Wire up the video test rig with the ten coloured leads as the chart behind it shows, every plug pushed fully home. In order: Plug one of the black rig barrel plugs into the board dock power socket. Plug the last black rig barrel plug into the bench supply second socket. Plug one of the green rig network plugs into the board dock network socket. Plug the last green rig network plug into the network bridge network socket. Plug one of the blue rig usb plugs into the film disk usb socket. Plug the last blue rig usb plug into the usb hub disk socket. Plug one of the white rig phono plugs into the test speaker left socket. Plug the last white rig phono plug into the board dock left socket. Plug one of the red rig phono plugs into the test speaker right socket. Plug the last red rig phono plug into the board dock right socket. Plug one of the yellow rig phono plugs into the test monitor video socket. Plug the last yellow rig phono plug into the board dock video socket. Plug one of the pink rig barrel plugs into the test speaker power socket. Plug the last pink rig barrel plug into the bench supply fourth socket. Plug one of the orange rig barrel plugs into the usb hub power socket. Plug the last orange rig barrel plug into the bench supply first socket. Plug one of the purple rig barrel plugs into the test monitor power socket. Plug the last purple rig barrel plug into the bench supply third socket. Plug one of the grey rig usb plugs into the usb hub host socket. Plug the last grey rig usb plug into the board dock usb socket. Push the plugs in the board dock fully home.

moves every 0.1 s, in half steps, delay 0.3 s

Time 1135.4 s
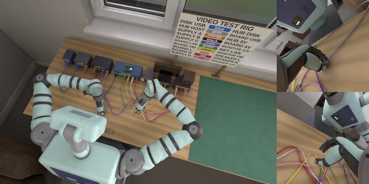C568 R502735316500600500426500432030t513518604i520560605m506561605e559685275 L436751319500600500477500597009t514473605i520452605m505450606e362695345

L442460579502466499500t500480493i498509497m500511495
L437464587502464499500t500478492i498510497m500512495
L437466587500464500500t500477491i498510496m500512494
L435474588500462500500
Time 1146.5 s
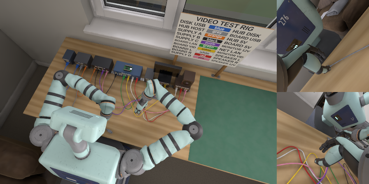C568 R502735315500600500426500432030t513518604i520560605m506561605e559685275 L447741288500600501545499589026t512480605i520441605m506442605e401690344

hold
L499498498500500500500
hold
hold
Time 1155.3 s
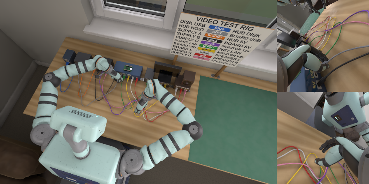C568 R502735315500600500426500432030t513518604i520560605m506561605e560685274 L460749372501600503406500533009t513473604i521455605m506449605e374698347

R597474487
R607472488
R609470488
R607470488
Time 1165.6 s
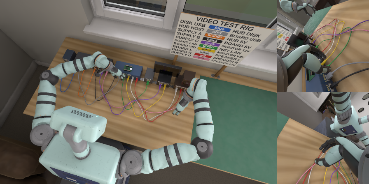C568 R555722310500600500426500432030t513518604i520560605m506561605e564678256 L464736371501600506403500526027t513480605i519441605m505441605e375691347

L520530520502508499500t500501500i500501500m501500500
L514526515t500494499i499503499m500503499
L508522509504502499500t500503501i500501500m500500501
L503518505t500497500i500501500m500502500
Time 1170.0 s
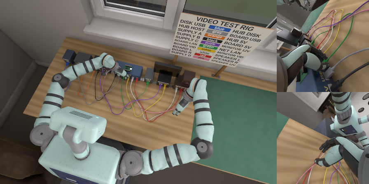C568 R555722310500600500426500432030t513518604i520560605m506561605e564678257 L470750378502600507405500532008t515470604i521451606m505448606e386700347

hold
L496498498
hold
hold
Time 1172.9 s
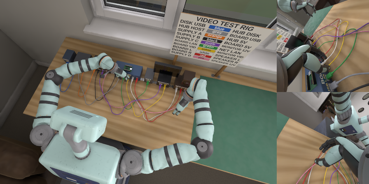C568 R555722310500600500426500432030t513518604i520560605m506561605e564678256 L471736369501600506404500526021t512477604i520444605m505444605e381691347

L459524517498504501500t500497500i500501500m500502500
L465524516t501491498i499505499m500505499
L473522510498502501500t500499500i500501500m500501500
L484522505t501493498i499504499m500504499
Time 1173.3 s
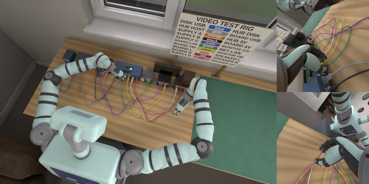C568 R555722311500600500426500432030t513518604i520560605m506561605e564678256 L464741372501600504404500529016t513475604i520446605m505446605e376694347

L494522502500502500500t499504501i500499501m500499501
L498520501
L498520501
L497512499m500499500
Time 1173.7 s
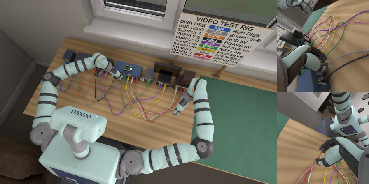C568 R555722310500600500426500433030t513518604i520560605m506561605e564678256 L460747374501600504405500530007t513469603i519449605m505450605e374697347

hold
hold
hold
hold
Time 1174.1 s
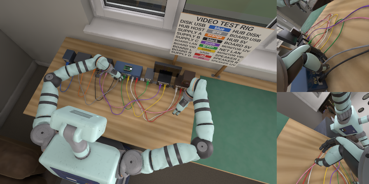C568 R555722310500600500426500432030t513518604i520560605m506561605e564678256 L460750374501600504405500530013t513474604i520448606m505448605e375699347

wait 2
Lt500495500i500505500m500504500
Lt500496499i500503499m500502499
Lt500498500i500503500m500502500
Lt500499500i500502500
Lt501496499i500503499m500503499
Lt501491497i499505498m500505498
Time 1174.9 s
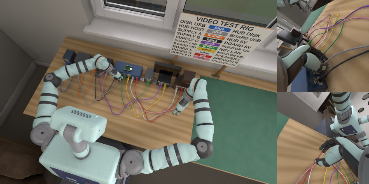C568 R555722310500600500426500432030t513518604i520560605m506561605e564678256 L460750374501600504405500530007t513471604i520451606m505450605e375699347

Lt500501500i500501500m500501500
Lt500499500i500502500m500501500
Lt500498500
hold
L500496500i500502499m500502499
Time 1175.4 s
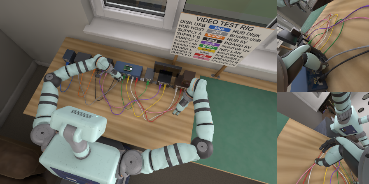C568 R556722310500600500426500432030t513518604i520560605m506561605e564678256 L461750374501600504405500530004t513468604i520453605m505452605e375699347

L502496503
L503496505
L504498507
L504498509
L501498509t499497499i499503500
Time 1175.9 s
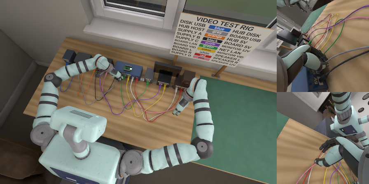C568 R555722310500600500426500432030t513518604i520560605m506561605e564678256 L461750375501600504405500530002t514467604i520454605m506452605e376699347

L500496507m500502500
Lt498496499i499504499
L497498499
L493498493t498497499
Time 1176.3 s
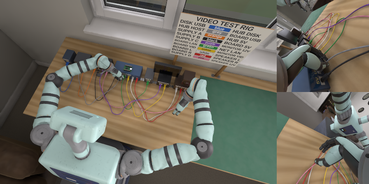C568 R555722310500600500426500432030t513518604i520560605m506561605e564678256 L462750376501600503405500530002t515468604i520453606m506452605e378699347

L492498488t498498499i500503499
hold
Lt500499500m500501500
Li499502500
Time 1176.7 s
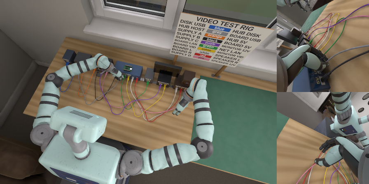C568 R556722311500600500426500432030t513518604i520560605m506561605e564678256 L462750376501600504405500530002t514468604i520454606m506452605e376699347

Lt501500500i499501500
Li499500500m499500500
Lt501503500i500497500m500497500
Lt501505501i500493500m500495500
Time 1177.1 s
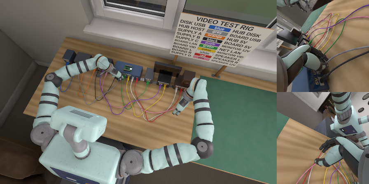C568 R556722310500600500426500432030t513518604i520560605m506561605e564678256 L461749375501600504405500530002t512468604i520455606m506453605e376699347

Lt500506501i500493500m500494500
Lt500504500i500494500
hold
hold
Lt500501500
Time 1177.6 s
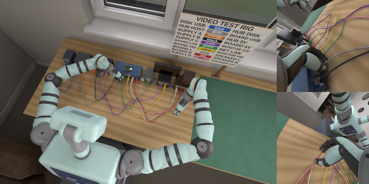C568 R555722310500600500426500432030t513518604i520560605m506561605e564678256 L461750375501600504405500530013t513473605i520448606m505448605e376699347

L498488497
L497472495
L500456488500498500500
L505448482502496499500
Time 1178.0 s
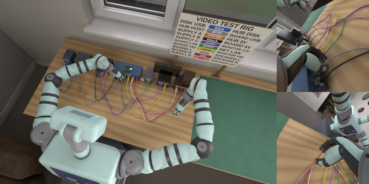C568 R555722311500600500426500432030t513518604i520560605m506561605e564678256 L461749375501600504405500530016t513475604i520446606m505446605e376699347

L510450482503494498500
L510458482
L506472487500498500500
L500486493500498500500
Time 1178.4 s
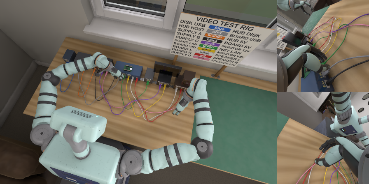C568 R555722310500600500426500432030t513518604i520560605m506561605e564678256 L463739372502600505404500527016t513475605i520446606m505446605e375693347

hold
hold
hold
hold
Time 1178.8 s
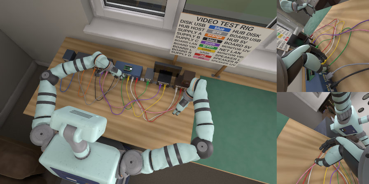C568 R555722311500600500426500432030t513518604i520560605m506561605e564678256 L464736371501600506403500526016t513475605i520446606m505446605e375691347

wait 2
L492482488t500505500i500495500m500495500
L484464479t500511500i500490500m500489500
L471450471t500516500i500485500m500484500
L458444465t500518500i500482500m500482500e460468490
L433454467e437472484
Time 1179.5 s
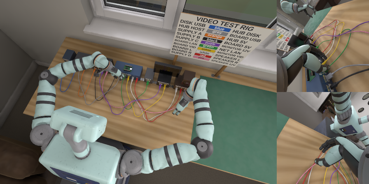C568 R556722311500600500426500432030t513518604i520560605m506561605e564678256 L463732369502600506403500526024t513479605i520442606m505442605e372689346

L409470474e418484477
L395478478
L389482480
L386484479
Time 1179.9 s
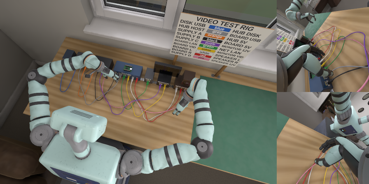C568 R556722310500600500426500433030t513518604i520560605m506561605e564678256 L449723362502600506403500526058t513496605i520425606m505425606e358683342

L385484477
L387484476
L388482478
L388484478
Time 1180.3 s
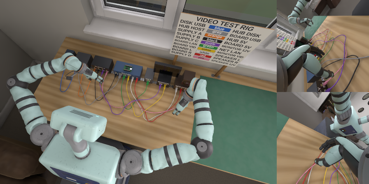C568 R555722310500600500426500433030t513518604i520560605m506561605e564678256 L424720357502600506403501526060t513497605i520424606m505424605e336681330

L390484478
L400484482
L415486484
L435490488
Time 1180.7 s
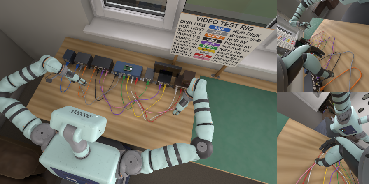C568 R555722310500600500426500433030t513518604i520560605m506561605e564678256 L400717352502600506403501526060t513497605i520424606m505424605e320679312

L453492490
L475494495
hold
hold
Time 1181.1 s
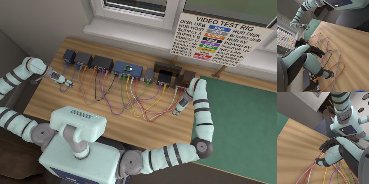C568 R555722310500600500426500433030t513518604i520560605m506561605e564678256 L385715349502600506403501526060t513497605i520424606m505424605e315677300

hold
hold
hold
hold
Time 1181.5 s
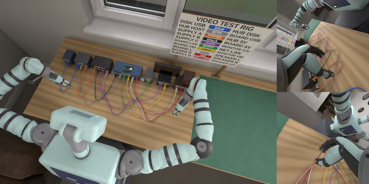C568 R555722311500600500426500432030t513518604i520560605m506561605e564678256 L384715349502600505403500526060t513497605i520424606m505424605e314676300

hold
hold
hold
hold
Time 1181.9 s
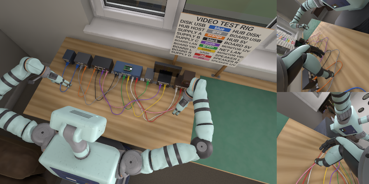C568 R555722311500600500426500432030t513518604i520560605m506561605e564678256 L384715349502600505403500526060t513497605i520424606m505424605e314676300

hold
hold
hold
hold
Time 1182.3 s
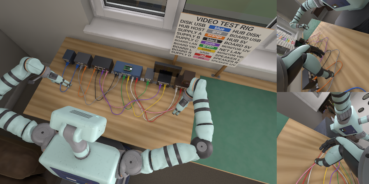C568 R555722311500600500426500432030t513518604i520560605m506561605e564678256 L384715349502600505403500526060t513497605i520424606m505424605e314676300

done
